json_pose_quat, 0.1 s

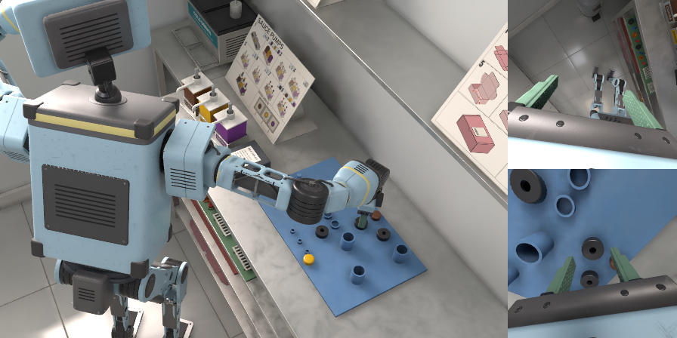R 211 -746 60, -1 -1 -100, 100 -4 -1, 60. L 358 244 407, 0 0 -100, 0 -100 0, 110. Base. Camera -948 -633 1578, 64 14 -76, 22 -97 1
{"right": {"position": [0.211, -0.746, 0.060], "rotation": [0.002, -0.721, -0.693, 0.005], "gripper": 0.060}, "left": {"position": [0.358, 0.244, 0.407], "rotation": [0.000, 1.000, 0.000, 0.001], "gripper": 0.110}, "base": [0.000, 0.000, 0.000]}

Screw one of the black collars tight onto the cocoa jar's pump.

{"right": {"position": [0.212, -0.745, 0.055], "rotation": [0.001, -0.720, -0.694, 0.005]}, "left": {"position": [0.357, 0.243, 0.408]}}
